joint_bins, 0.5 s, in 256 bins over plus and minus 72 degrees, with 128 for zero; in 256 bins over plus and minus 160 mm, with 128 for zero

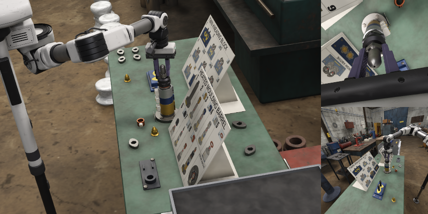R joints 70 112 -92 113 -71 80 162, 679 -100 209, 0 0 -100, -85 53 0, 29. Torso joints 674. Base. Camera 128 -1751 1166, 25 80 -54, 93 -36 -10

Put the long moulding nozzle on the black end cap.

128 128 128 128 128 128 128 96 128 128 128 128
